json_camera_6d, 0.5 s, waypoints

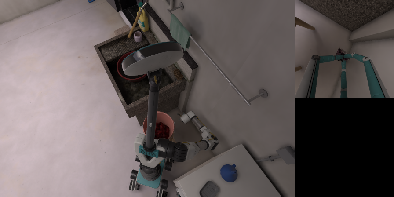R 412 218 2018, 15 6 99, 90 -43 -11, 3, tips 0 -12 195, 7 -1 198, -5 -2 199. Base. Camera 2230, -9 -42 -90
{"arm": {"position": [0.412, 0.218, 2.018], "rotation": [-0.414, -0.903, 0.115, 0.899, -0.425, -0.108], "gripper": 0.003, "thumb": [0.000, -0.012, 0.195], "index": [0.007, -0.001, 0.198], "middle": [-0.005, -0.002, 0.199]}, "base": [0.000, 0.000, 0.000]}

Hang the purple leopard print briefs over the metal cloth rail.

{"arm": {"position": [0.407, 0.195, 1.970], "rotation": [-0.414, -0.904, 0.107, 0.899, -0.424, -0.105], "gripper": 0.065, "thumb": [0.000, 0.017, 0.182], "index": [-0.042, -0.024, 0.166], "middle": [0.044, -0.026, 0.165]}, "base": [0.000, 0.000, 0.000]}
